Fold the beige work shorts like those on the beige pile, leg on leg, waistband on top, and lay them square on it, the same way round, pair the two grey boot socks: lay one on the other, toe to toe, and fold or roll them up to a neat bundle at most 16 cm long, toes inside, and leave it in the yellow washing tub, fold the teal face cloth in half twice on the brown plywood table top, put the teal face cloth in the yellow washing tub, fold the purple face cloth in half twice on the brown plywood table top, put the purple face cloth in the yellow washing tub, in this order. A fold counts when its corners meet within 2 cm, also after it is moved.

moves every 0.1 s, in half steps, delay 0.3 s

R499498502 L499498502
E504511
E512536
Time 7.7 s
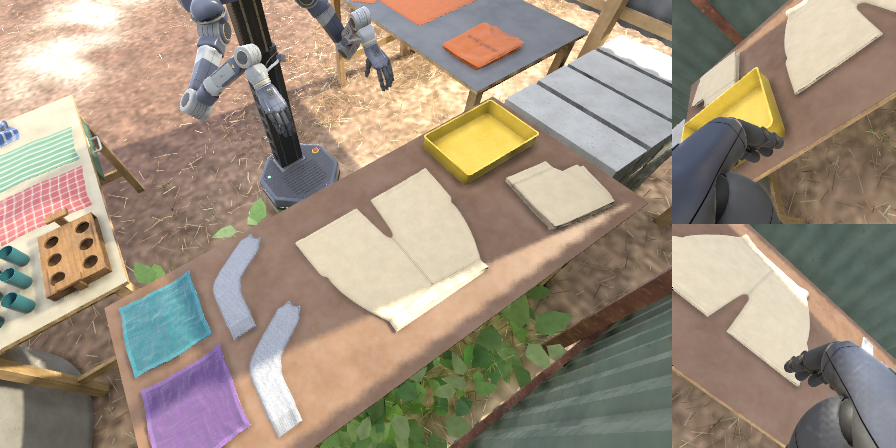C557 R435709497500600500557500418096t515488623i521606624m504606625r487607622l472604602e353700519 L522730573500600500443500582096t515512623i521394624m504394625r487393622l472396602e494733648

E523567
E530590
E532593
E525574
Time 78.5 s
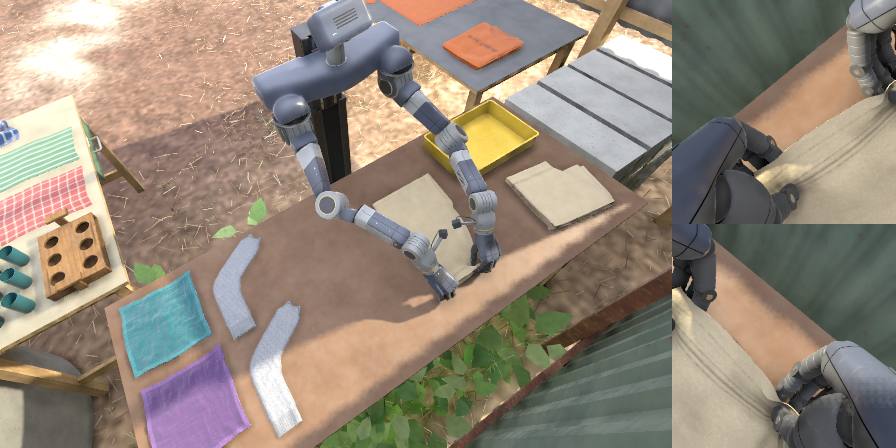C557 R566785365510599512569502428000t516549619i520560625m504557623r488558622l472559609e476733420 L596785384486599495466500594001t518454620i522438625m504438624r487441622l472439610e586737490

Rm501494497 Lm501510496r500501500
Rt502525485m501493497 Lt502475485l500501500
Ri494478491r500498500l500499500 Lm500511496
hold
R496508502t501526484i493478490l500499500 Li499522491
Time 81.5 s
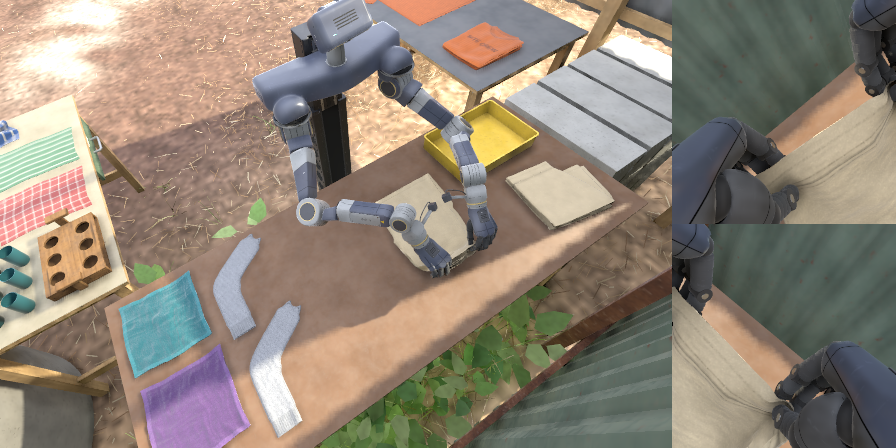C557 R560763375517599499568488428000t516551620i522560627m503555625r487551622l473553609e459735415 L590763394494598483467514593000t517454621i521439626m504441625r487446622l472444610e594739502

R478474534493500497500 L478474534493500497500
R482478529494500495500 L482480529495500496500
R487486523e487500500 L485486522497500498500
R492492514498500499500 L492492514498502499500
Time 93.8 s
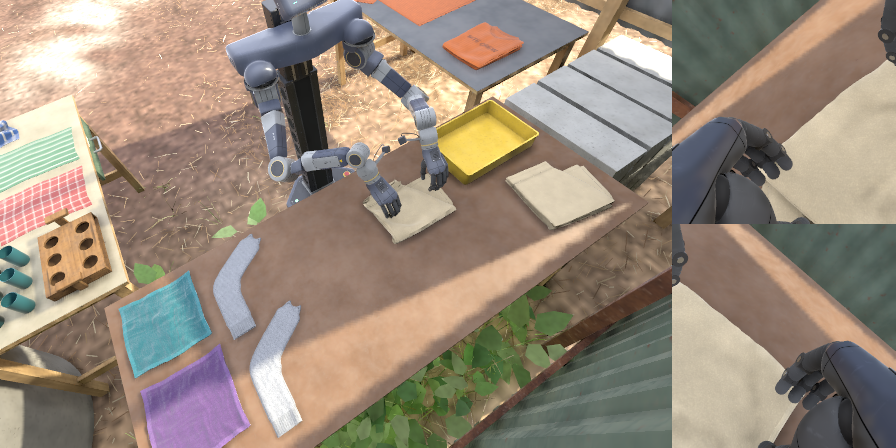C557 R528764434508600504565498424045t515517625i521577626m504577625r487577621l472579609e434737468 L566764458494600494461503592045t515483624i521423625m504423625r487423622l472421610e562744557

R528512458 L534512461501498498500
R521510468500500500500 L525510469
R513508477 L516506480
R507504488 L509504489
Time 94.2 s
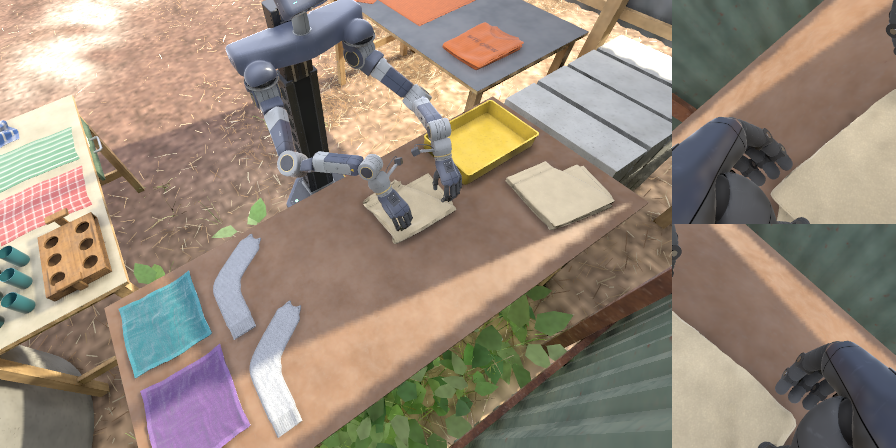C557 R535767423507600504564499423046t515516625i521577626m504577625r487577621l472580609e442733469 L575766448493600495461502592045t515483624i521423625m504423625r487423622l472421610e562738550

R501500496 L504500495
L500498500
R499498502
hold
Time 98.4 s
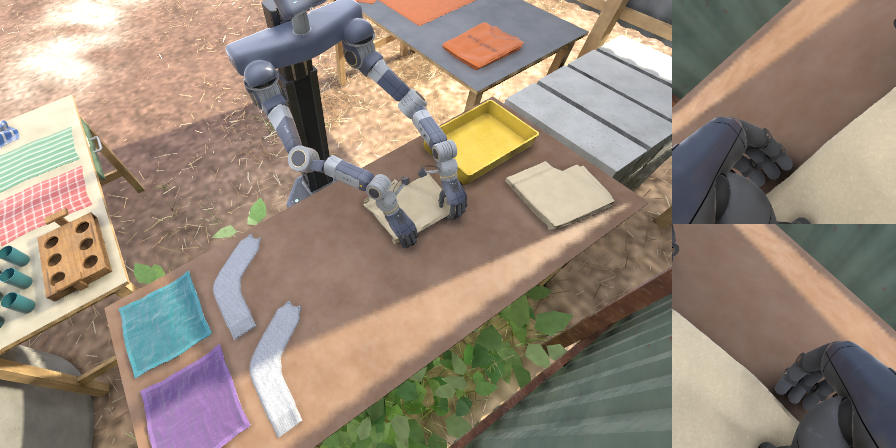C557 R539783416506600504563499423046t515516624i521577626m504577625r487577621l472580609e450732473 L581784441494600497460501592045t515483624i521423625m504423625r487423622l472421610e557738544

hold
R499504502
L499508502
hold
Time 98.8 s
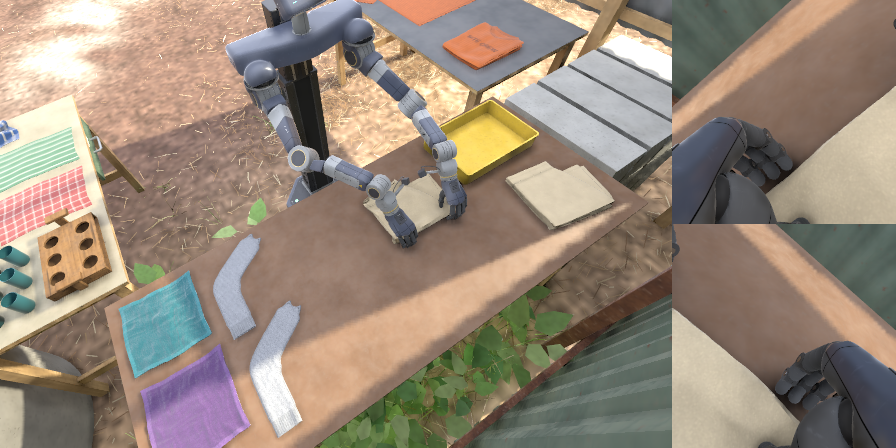C557 R539783417506600504563499422046t515516624i521577626m504577625r487577621l472580609e450732473 L581784441494600497460501592045t515483624i521423625m504423625r487423622l472421610e557739543

R499506502
hold
hold
L499510502t501501501
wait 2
Rt501500500
hold
L499510504502500501500t502501500
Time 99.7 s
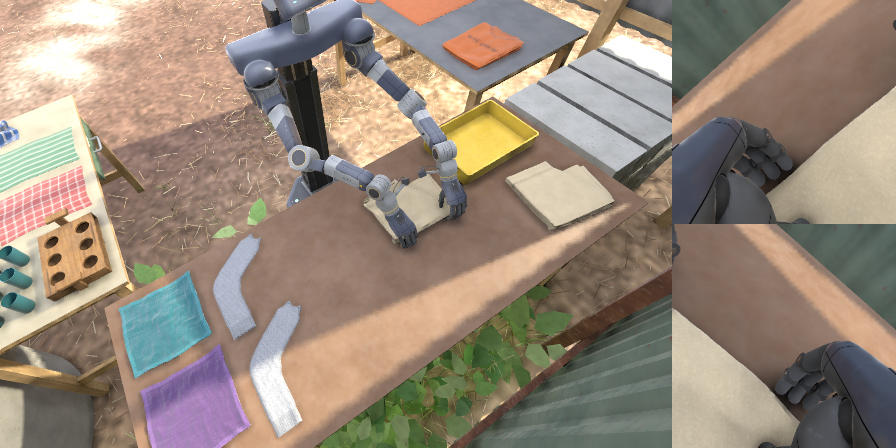C557 R539783417506600504563499422046t515516624i521577626m504577625r487577621l472580609e450732473 L581784441494600497460501592045t514483625i521423625m504423625r487423622l472421610e557738543

R499506502503500502500 L500510503503500502500
R500508500506500505500 L499510502503500502500
R500508500506500505500 L499510502505500504500
R499506502506500505500 L499510502505500504500
R499506502508500503500 L499508502505498504500
R499504502506500502500 L496508502503498502500
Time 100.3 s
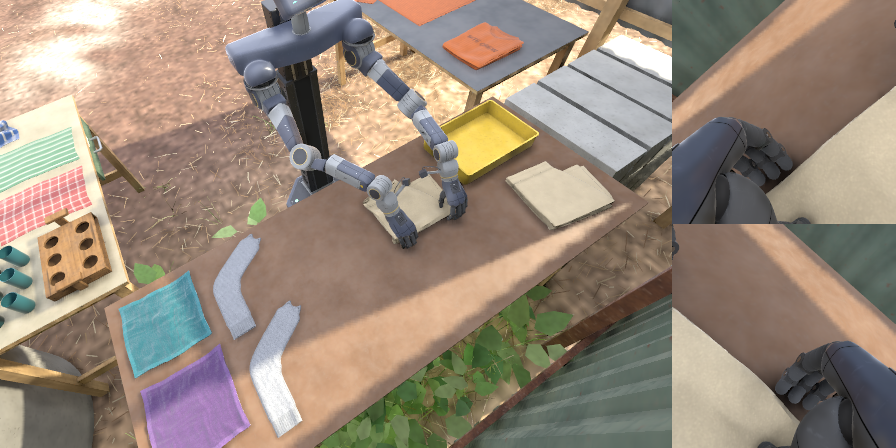C557 R539784416504600506563502422046t515516624i521577626m504577625r487577621l472580609e453730473 L581784441493600499460498592045t515483624i521423625m504423625r487423622l472421610e556737542

L496506502502500501500t500502500
hold
L498506503
Rt500501500i500499500r500495500l500494500 Lt500499500i500501500m500501500r500505500l500505500
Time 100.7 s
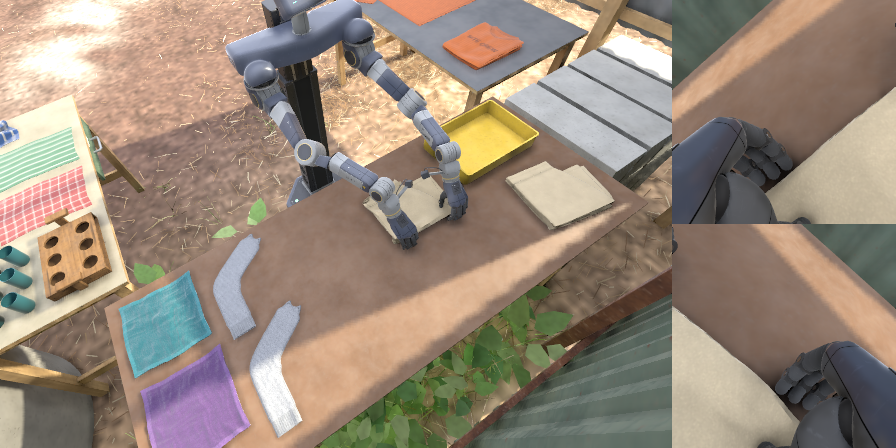C557 R539784416501599512563509423046t515516624i521577626m504577625r487577621l472580609e457726475 L581784441490599503460494591045t515483624i521423625m504423625r487423622l472421610e555735539

R495504506t501509499i500495499m500498499r500494500 L497506508t501491499i499505499m500503499r500506500
R494504508t500505500i500495500m500495500r500496500l500497500 L495508509t500495500i500505500m500505500r500504500l500503500
R492502507l500499500 L495506509t500498500i500501500m500501500r500503500l500503500
R495504506t500503500i500496500m500496500r500498500l500497500 L495506506t501484497i500507499m500504499r500503500l500503500
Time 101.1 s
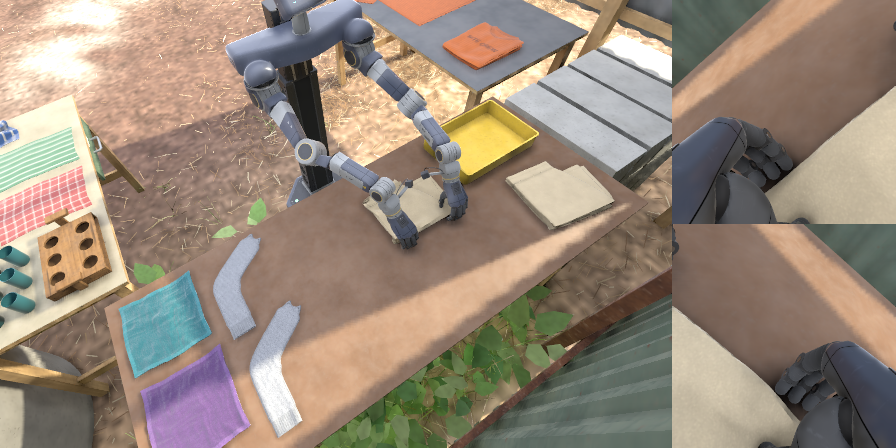C557 R539784417501599512563509423043t515518624i521575625m504577625r487573621l472575610e457727475 L581784441490599503460493591042t515482624i521425625m504424625r487427622l472425610e556735540

R495504506t500503500m500496500 L497508508t503469491i499516497m500508498l500504500
R494504508t501511498i499494499m500497499r500495500l500495500 L495508509t504462486i499520495m501511497r500502500
R492504507t503526492i499486496m500494498r500495500l500496500 L497506508t504470487i499517495m501511498r500504500l500504500
R492504507t504537485i499479494m500490497r500496500l501496500 L497504508t503481491i500516495m500510498r500507500l500506500
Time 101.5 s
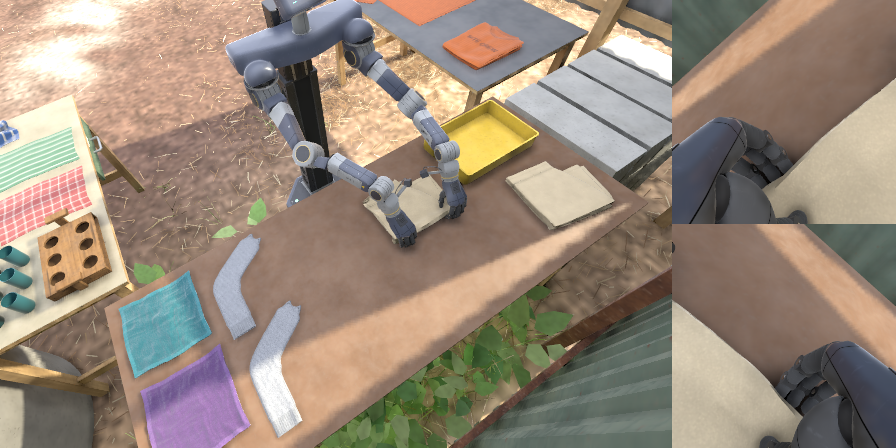C557 R538784418501599512563508423034t515522624i521571625m504572625r487571621l472573610e455728474 L580784442490599503460493591030t515474623i521430624m504428624r487430622l472428610e556736541

R492504507i500482494m500491497r500496500l501496500 L495504509t502484493l500506500
R492504507t502521491i500484495m501492499r500495500l500495500 L497506510t502482491i500518494m500510497r500505500l501505499
R492504507t502520490i499482494m501492498r500495500l500495500 L496508512t502483492i499519494r500505500l501504499
R492504507t502521490i499481494m500491498r500495500l500496500 L494508511t502480490i499520493m501510497l500503500
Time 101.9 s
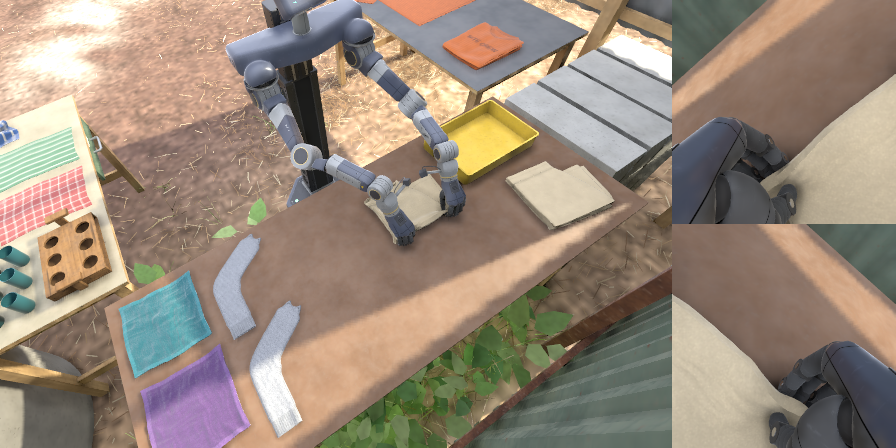C557 R538785419501599512563508423006t517543619i521562624m504564623r487566622l472568610e453730473 L580785443490599502460494591003t517455618i521436624m504436624r487436622l472434610e556737542

R491504508t502522489i499479493m500490497r500495500l500496500 L495508509t502479489i498521492m501511496l500502500
R491506508t502523488i499479492m500490497 L497508510t502478488i498522492m500512496r501503500l500502500
R492506507t502525487i498478491m501489496r501495499l500497500 L496510512m500512496l500502500
R492506507m501489496l500497500 L496510512i500523492l500502500
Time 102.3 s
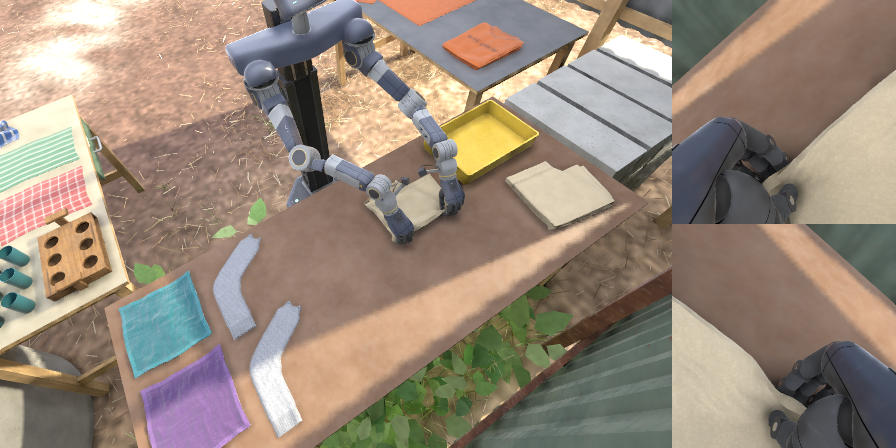C557 R537784420501599511563508423004t518543620i522562625m504562624r487561622l472561610e450732473 L579785445490600502460494591002t517454619i521436625m504437625r487440622l472439609e557739544

R491506508i498477491 L496510512t503477487r500502499l500502500
Rm500489496r500496499 L497510510i499523491m501512495r500503499
R493506505t501526486 L498510509t502476487i498523491l500501500
Ri497477490m500488495l500499500 Li498524491l500501500
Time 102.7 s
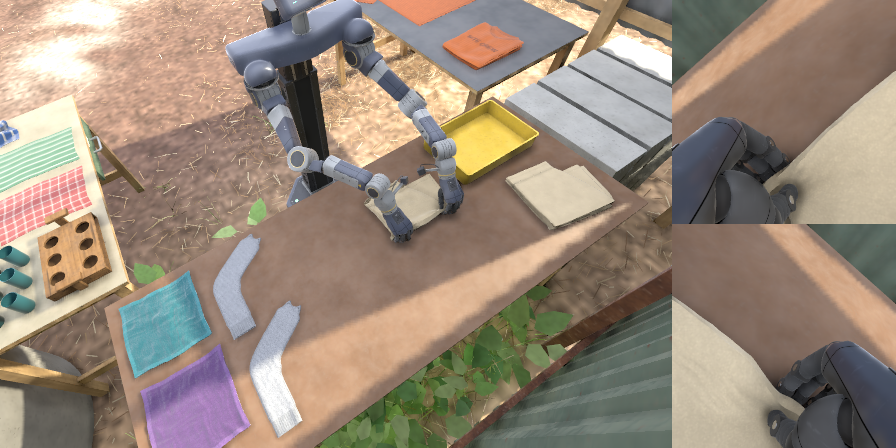C557 R536784421502599511563508423003t519544620i522562625m505561625r488558622l472558610e449733472 L578785446490600502460494591002t518454619i522437626m504438625r488442622l472441609e557740545

Rt501527485i497476490r500496500
Rl500499500 L498510506t502475486m501513495r500502500l500501500
Rt499528485i492478491m500488495l500499500 L498510506i497525490l500501500
Rt499530484l500499500 Lr500502500
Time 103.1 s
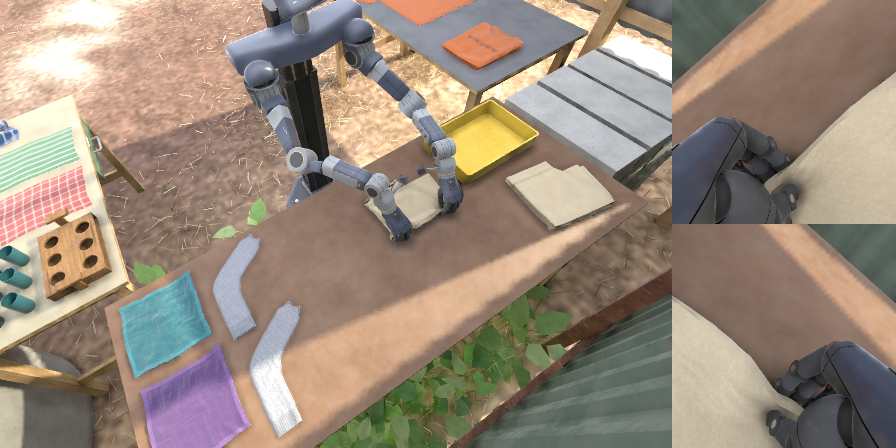C557 R535784421501599511563508423003t520543621i526561626m504560625r487557622l472557610e448733472 L578785446490600502460494591001t518454620i522437626m504439625r488444622l472443609e557740546

Ri491477491m500488495r500497499l500499500 L498508506l500501500
Rt501529484i496475490m501488495l500499500
Ri498474489l501498500
Rt501529484i503474489m502489495r501497499 Lt503474486r500501499
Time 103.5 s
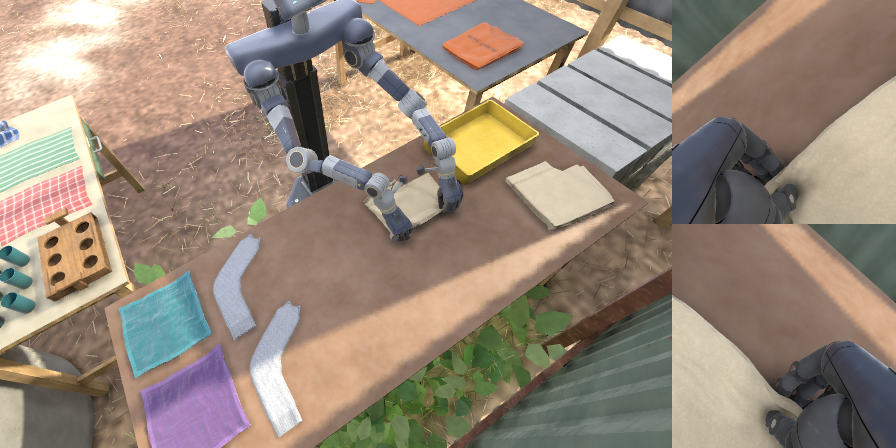C557 R536784421502599511563508423003t519543621i523562626m503559625r487555623l472556610e448733472 L578785446490599502460494592000t517454620i515437625m504440625r487445622l472444609e557740546

hold
Rm501489495 Li504525490m500512494r500502500
Lt503474485i504526490m500513494l500501500
Ri500473489
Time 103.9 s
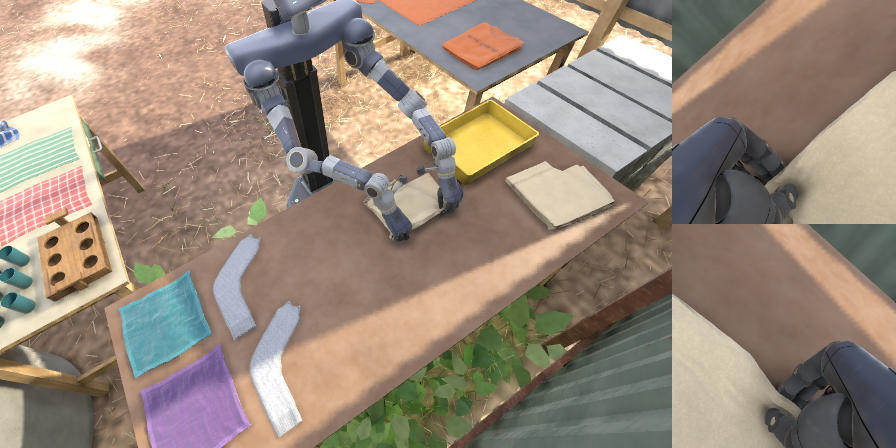C557 R535784421501599511563508423000t521544621i519561626m504558625r487553622l473554610e448733472 L578785446490599502460494592000t517454620i516437626m504440626r487445622l472444609e557740546

Rt499529483
Rm500488495l500499500
Rr500498500
Rt498530483
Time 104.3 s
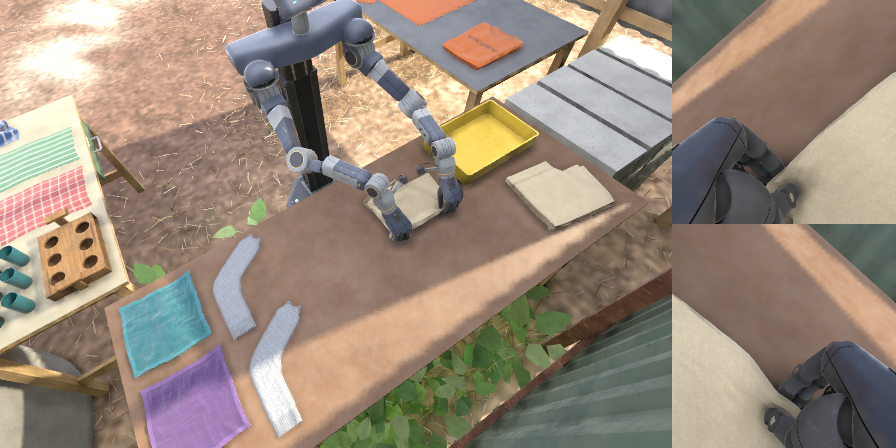C557 R535784421501599511563508423000t522544621i521561627m505557625r488553622l473553610e448733472 L578785446490599502460494592000t518454620i515437626m503441625r487447622l472445609e557740546

Ri498473488 Lr500501499
Rr500498499 Lt503473485
hold
R499504504 Lr500501500l500501500
R499500504 L501504506i504527489m502513494
R499494504 L501498506
R498480503496500499500 L499484504498500499500
R496466505494500498500 L495468506497500498500t500473484
R495458506495500496500 L494458508495500496500r500501500
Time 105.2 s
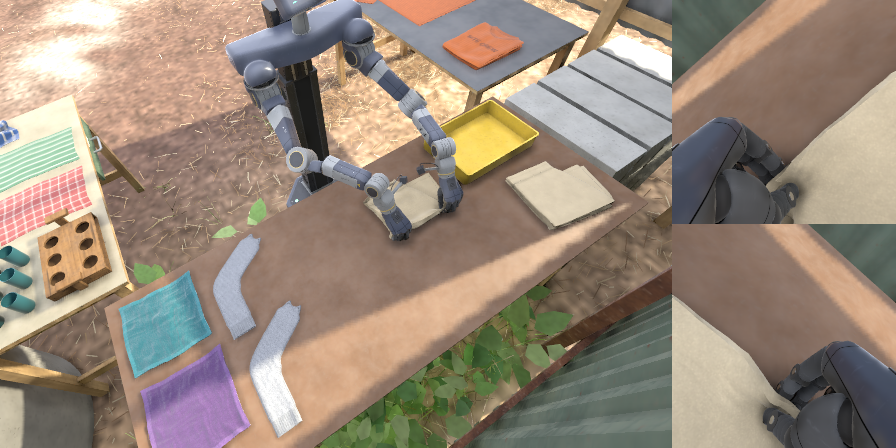C557 R535784421501599511563508423000t523544622i522561627m504557625r487552622l473553610e448733472 L578784447490599502460494592000t518453621i517437626m503441626r487447622l472446609e558740546

R495454506494498495500t498531482m501489495 L493454509495500496500
R495454506 L493454509495500496500
R495456506495500496500l500499500 L493456509495500496500
R493456509495500496500r500499500 L493458512
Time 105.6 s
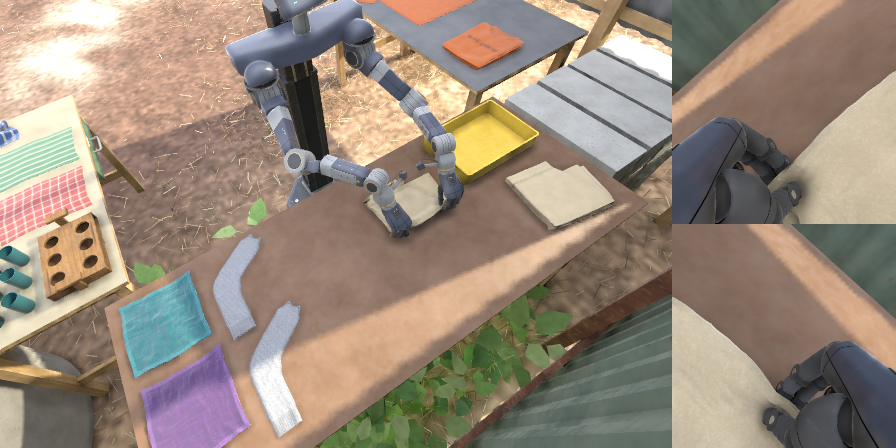C557 R535778422502600509563505423000t523544622i522561627m504556625r487551622l473553610e446733471 L578779447492600501460496592000t521454621i521437626m504442625r487448622l472446609e559740548

R490458515495500496500 L489458517496500499500
R487458520494500498500 L487458520496500499500
R484460523494500498500 L485460522497500498500
R486462524497500498500e482496491 L485462522497500498500e511494512
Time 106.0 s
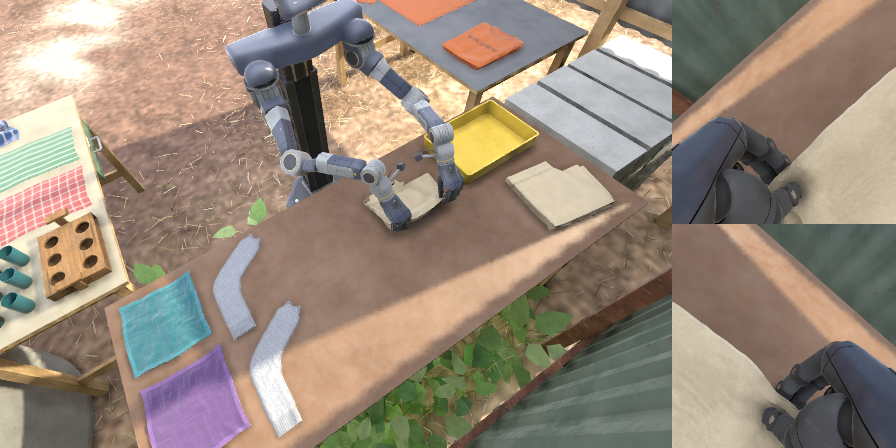C557 R534768423505600504564500423000t523544622i522561627m505555625r487551622l473552610e442733469 L577769450494600497460500592000t521454621i521437626m504442625r487449622l472446609e561740551

R484466523497500498500 L487464523497500498500
R487474520497500498500 L488472518497500498500
R490482513 L490482513
R495490506 L494492508
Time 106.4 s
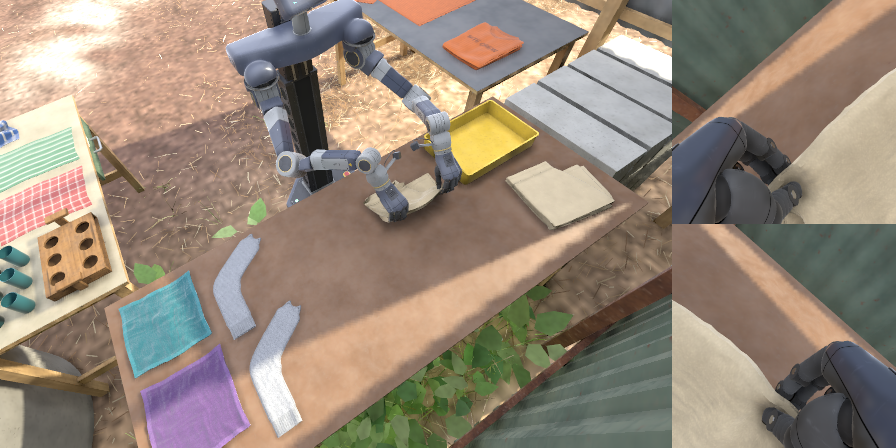C557 R532760427507600501564496423000t523544622i522561627m505555625r487550622l473552610e438733468 L574761453496600494460504591000t521454621i521437626m504442625r487449622l472446609e563740553

R498496503 L498496503
hold
hold
hold
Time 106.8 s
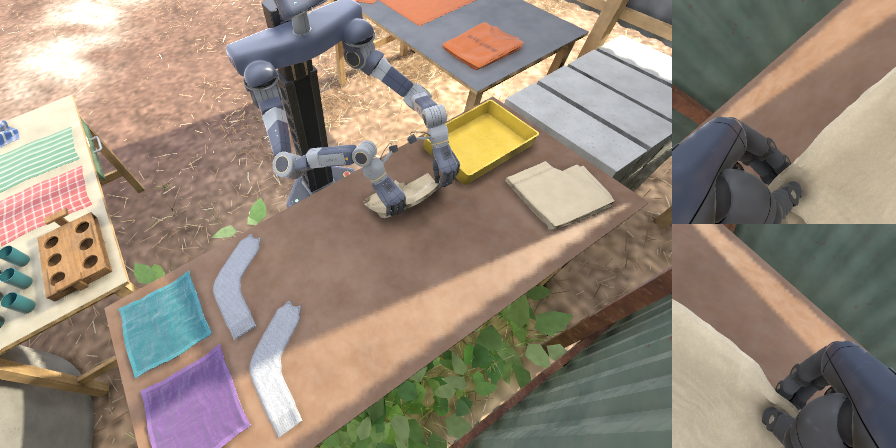C557 R530756430508600499564494423000t523544622i522561627m505555625r487550622l473552610e436733467 L572757456497600493460505591000t521454621i521437626m504442625r487449622l472446609e564740555

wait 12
R496494505498500499500 L496494505498500499500
R493488509 L494488508
R488480516497500498500 L490480515497500498500
R484472520495500496500 L485472522494500498500
R480462528495500496500 L480464528494500498500
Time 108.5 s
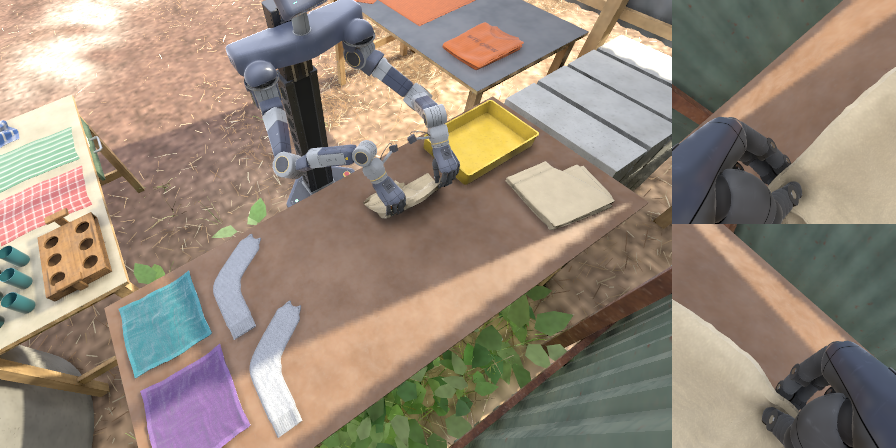C557 R530756430508600499564494423000t523544622i522561627m505555625r487550622l473552610e436733467 L572757456497600493460506591000t521454621i521437626m504442625r487449622l472446609e564740555

R477456535495500496500 L478456531495500496500
R474450536494500495500 L478450534494500495500
R476448537494500495500 L478448534492500497500
R476448537492500497500e489486491 L478448534492500497500e511490512
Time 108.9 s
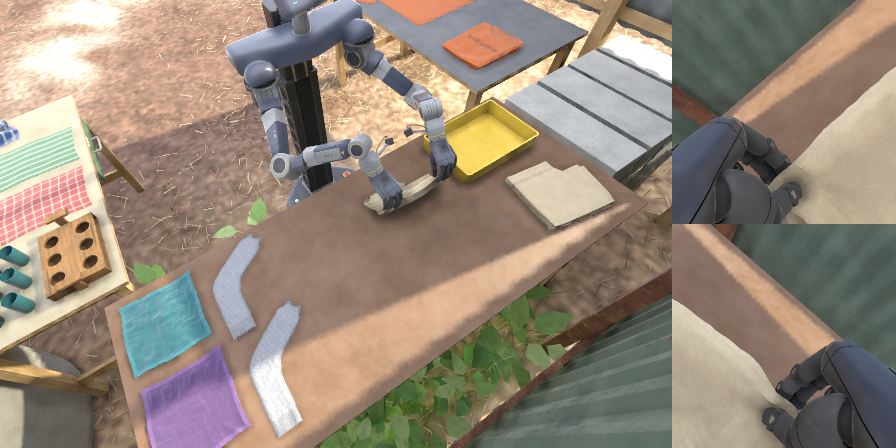C557 R527749435511599496564490423000t523544622i522561627m505555625r487550622l473552610e432734466 L569750461499599489460510591000t521454621i521437626m504442625r487449622l472446609e565741559

R477448538492500497500e487484490 L478448534494502495500
R476446540494500495500 L477448535494502495500
R477446538494500495500 L480446535492500497500
R479446539492500497500 L480444535492500497500
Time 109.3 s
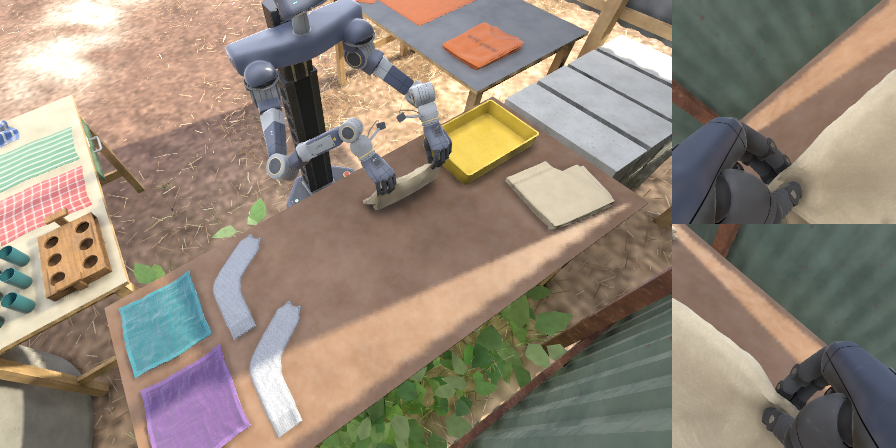C557 R522738443514599490563483424000t523544622i522561627m505555625r487550622l473552610e430732465 L565739468502599483460516590000t521454621i521437626m504442625r487449622l472446609e567740562

R482444539492500497500 L483444535494500495500
R483446538494500495500 L485446534494500495500
R485448539494500495500 L487448533492500497500
R490452541492504497500e518466494 L491450534492504497500e513480510
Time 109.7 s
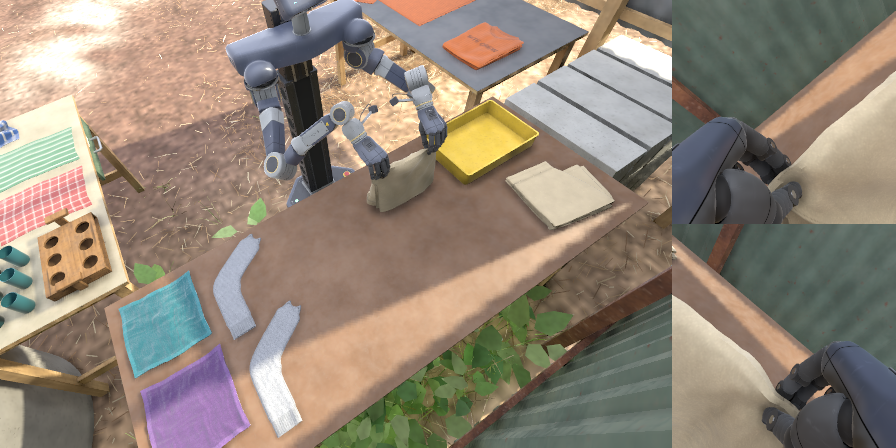C557 R517727451518597485562477425000t523544622i522561627m505555625r487550622l473552610e430728464 L561728475505597478462523589000t521454621i521437626m504442625r487449622l472446609e569737563

R496452543492508497500 L497452536494508495500e515482517
R504454547492508497500i497472488 L506454541492508497500e512486520
R509456550492508497500 L512454543492508497500
R513458551492508497500 L518456545492508497500
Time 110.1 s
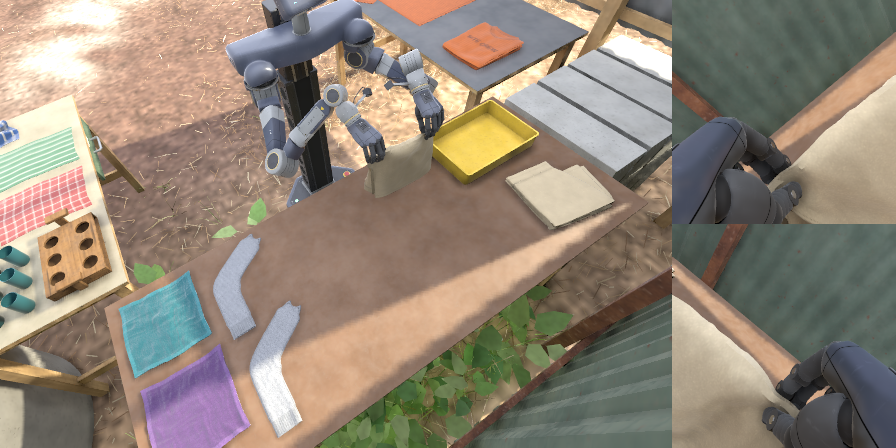C557 R515717458520596480561472426000t523544622i522561627m505555625r487550622l473552610e432724463 L559718481508596473463528589000t521454621i521437626m504442625r487449622l472446609e571734564

R517462549492508497500 L522460543492508497500
R518468542495508496500r500499500 L521466537494508495500
R515474535497506498500 L516474531495506496500
R510482523497504498500 L509482520
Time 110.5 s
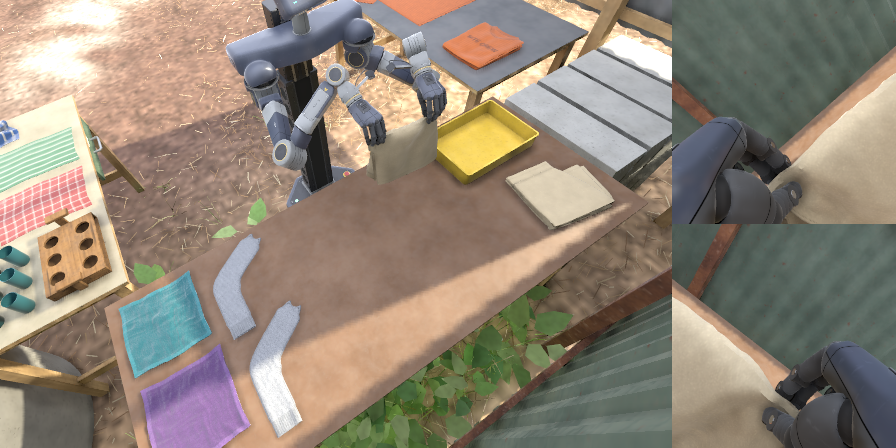C557 R518707469522594472554465424000t523544622i522561627m505555625r487550622l473552610e445713465 L562707491509594466470535589000t521454621i521437626m504442625r487449622l472446609e574732570

R503490512 L506488512498502499500
R498496506
hold
hold
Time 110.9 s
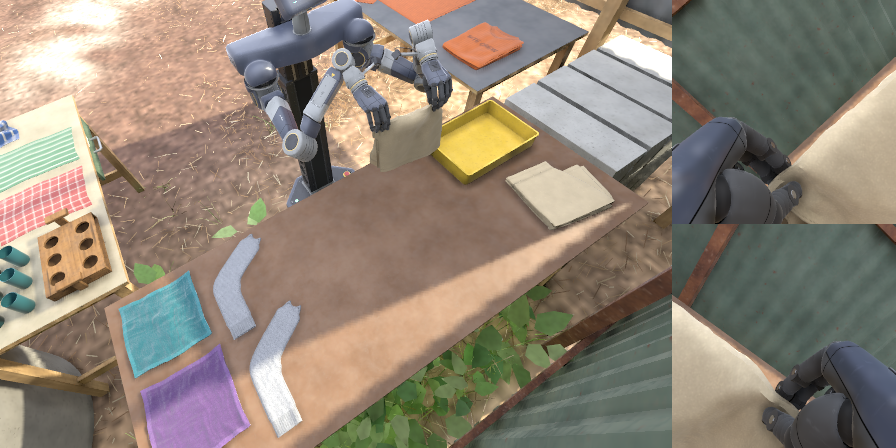C557 R521702476522593469551462423000t523544622i522561627m505555625r487550622l473552610e451709467 L566703496509593463474538589000t521453621i521437626m504443625r487449622l472446609e575731573

hold
hold
hold
R494498501m500489494 L494496501
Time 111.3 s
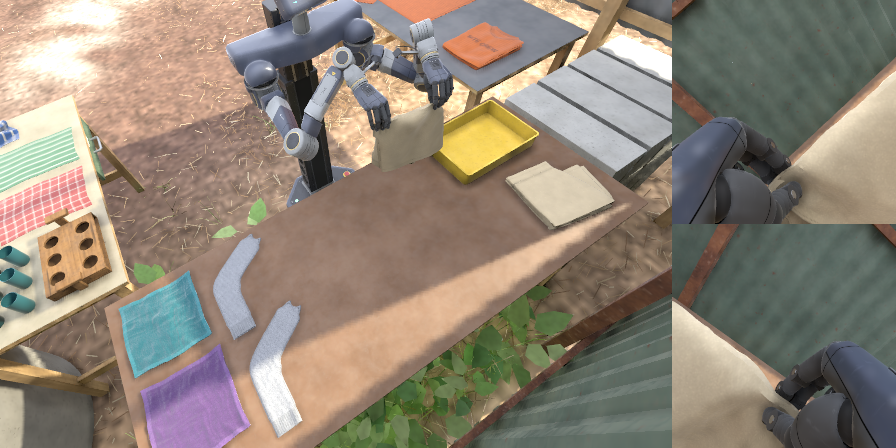C557 R522702476522592469551462423000t523544622i522561627m505555625r487550622l473552610e451709467 L567702497510592463475538589000t521453621i521437626m504443625r487449622l472446609e575731574

hold
R496498499
hold
hold
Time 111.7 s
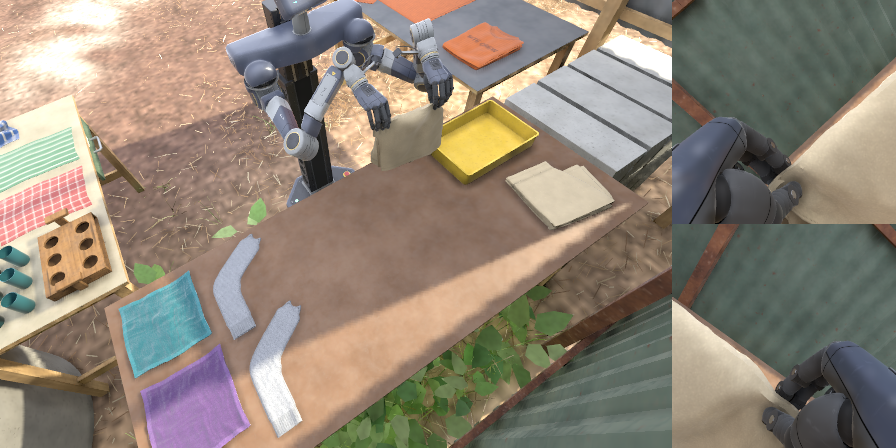C557 R521702476522592469551462423000t523544622i522561627m505555625r487550622l473552610e451709467 L567702497510592463475538589000t521453621i521437626m504443625r487449622l472446609e575731573

hold
hold
hold
hold
